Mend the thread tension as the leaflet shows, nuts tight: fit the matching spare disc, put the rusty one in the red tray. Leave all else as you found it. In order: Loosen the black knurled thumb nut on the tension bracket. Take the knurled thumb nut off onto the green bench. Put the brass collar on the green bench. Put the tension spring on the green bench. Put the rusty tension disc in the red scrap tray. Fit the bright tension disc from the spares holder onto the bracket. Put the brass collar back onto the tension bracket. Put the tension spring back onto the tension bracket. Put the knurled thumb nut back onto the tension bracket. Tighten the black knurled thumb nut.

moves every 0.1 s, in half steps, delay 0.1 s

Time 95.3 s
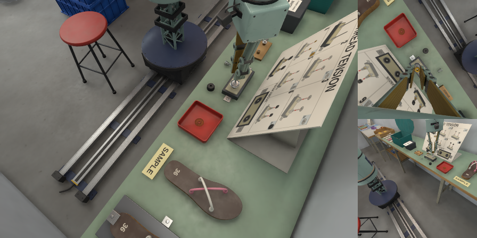C562 R537626357500600500481500598016e515451430

hold
R500514500
R500526500
R500534500
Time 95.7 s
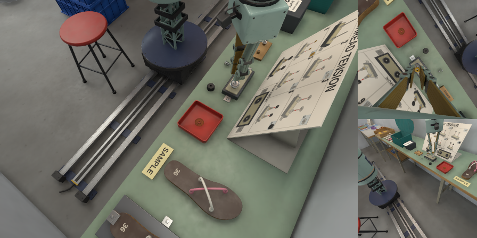C562 R537629357500600500481500598016e516452429

R500530500
R500528500
R501520501
R500514500
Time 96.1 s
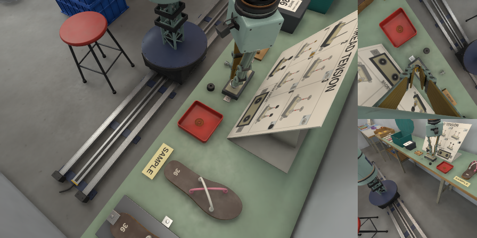C562 R537634357500600500481500598016e517456426

R500508500500500500515
hold
hold
hold
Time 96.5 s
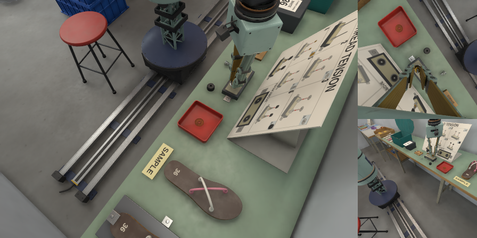C562 R537635357500600500481500598026e517457426

hold
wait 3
R500482500
R500462500
R500440503500508500500
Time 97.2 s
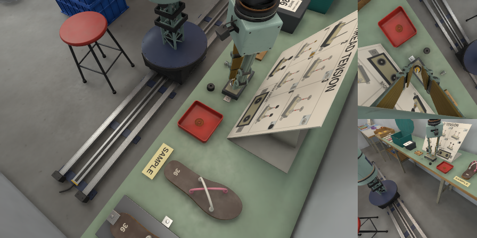C562 R537633357500600500481500598032e516454427

R500434508500516500500
R500438524500524500500
R499450541501532501500
R501468555503536500500
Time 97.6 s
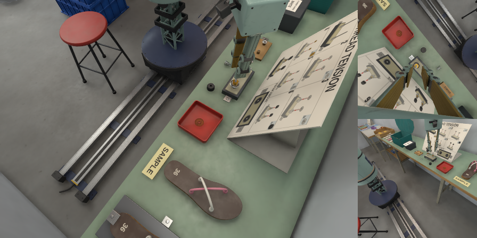C562 R537620360500600499494501600032e515444435

R499484565503536500500
R499496568503534500500
R502506568503534500500
R501520561504534502500
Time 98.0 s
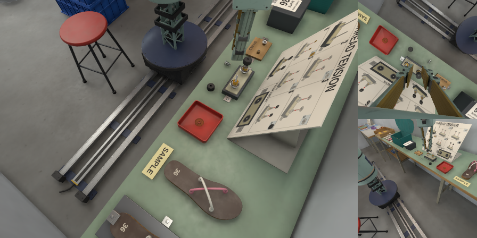C562 R537617374500600499521501598032e515437442

R499538555504534504500
R499554541505536506500
R501560528505534506500
R501560513505528506500
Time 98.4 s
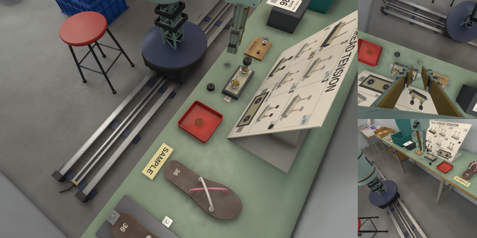C562 R537624384498600500542501591032e518439442

R500556506505522506500
R500546500504512507500
R500536500503504506500
R500520500501500504500
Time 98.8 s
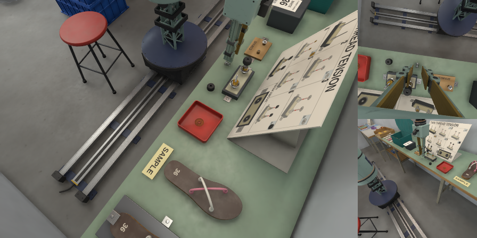C562 R537637385493600505557500582032e524449434

R499512501503500503500
R500506500
hold
hold
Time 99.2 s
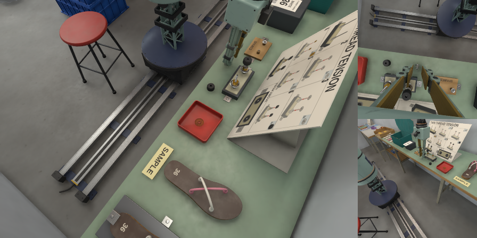C562 R537639385491599506557500582032e524451433

hold
R500514500500494500500
R500528497500490500500
R499534499500492500500
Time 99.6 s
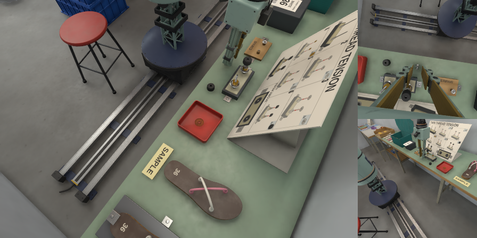C562 R537641385491599506555500584032e525452432

R497528500
R497518500
R500512500
hold
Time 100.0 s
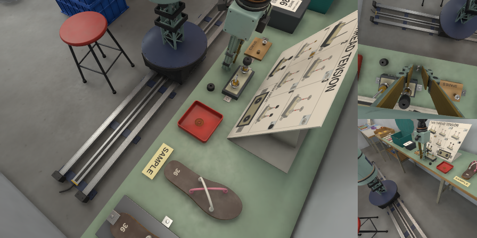C562 R537646385491599506553500585032e526456429

R500502500
hold
R500500500499500501478
hold
hold
